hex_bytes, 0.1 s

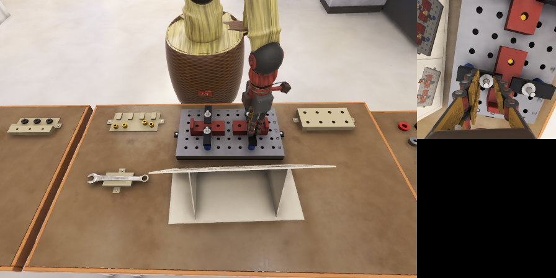R 132 611 490, 0 100 0, -24 0 97, 24. Base. Camera 709, -3 81 59, 100 4 0

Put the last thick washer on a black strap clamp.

7FC7FA807800800800DA7800800800
